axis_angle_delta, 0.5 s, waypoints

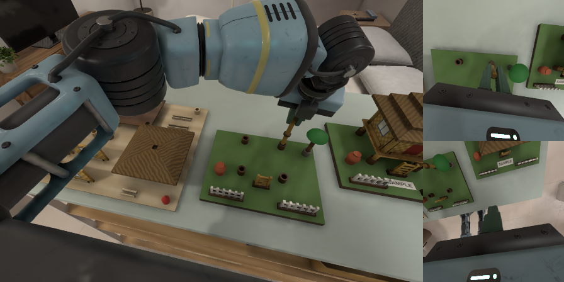R 421 -351 279, 0 -1 -100, -1 -100 1, 0. L 568 -125 133, 28 -4 -96, -15 -99 0, 11. Base. Head 11 51. Camera 196 15 464, 61 13 -78, 20 -98 0

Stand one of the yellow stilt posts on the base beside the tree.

right position: 0.0 0.0 0.0; gripper: 0.0
left position: 0.0 0.0 -1.2; rotation: -0.21 -0.16 -0.97 0.1; gripper: 0.0
base: 0.0 0.0 0.0
